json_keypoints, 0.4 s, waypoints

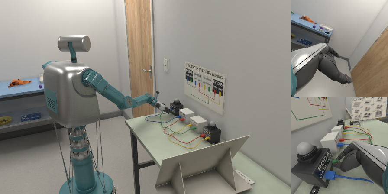R 634 -385 39, 72 -36 -59, -47 -88 -3, 0, tips 16 36 124, 16 56 125, 7 45 63. L 316 452 114, 91 0 -42, 0 -100 0, 57, tips 15 2 124, 15 -96 125, 6 -44 74. Base. Camera -719 -1606 849, 62 70 -35, 74 -68 -4
{"right": {"points": [547.6, -341.5, 110.8, 638.4, -376.3, 39.7, 629.0, -394.0, 39.2], "thumb": [16.4, 36.4, 123.5], "index": [16.1, 56.0, 125.0], "middle": [6.6, 45.3, 62.7]}, "left": {"points": [207.4, 452.7, 164.6, 316.0, 413.7, 113.9, 316.3, 490.7, 113.9], "thumb": [15.0, 2.2, 124.2], "index": [14.8, -96.0, 125.2], "middle": [6.0, -43.5, 74.4]}, "base": [0.0, 0.0, 0.000]}

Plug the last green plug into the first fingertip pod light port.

{"right": {"points": [559.4, -344.0, 111.7, 650.5, -378.8, 41.1, 641.1, -396.4, 40.5], "thumb": [18.4, 64.9, 110.3], "index": [22.1, 26.8, 109.9], "middle": [6.5, 44.1, 64.2]}, "left": {"points": [208.7, 452.2, 164.1, 317.2, 413.4, 113.3, 317.5, 489.9, 113.2], "thumb": [15.1, 2.1, 124.2], "index": [14.8, -96.2, 125.2], "middle": [5.9, -43.7, 73.8]}, "base": [0.1, 0.0, 0.000]}
